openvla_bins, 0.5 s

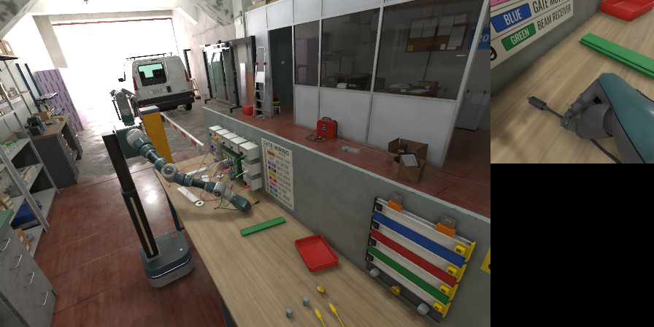R 23 266 1490, 48 49 73, 71 27 -65, 0, tips 17 40 125, 17 51 125, 6 44 74, -10 40 66, -22 39 59. Base. Camera 1763, -11 -89 -44

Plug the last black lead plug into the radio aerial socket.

109 141 106 129 142 136 1 129 138 124 130 120 125 128 128 126 128 128 126 128 128 126 128 128 128
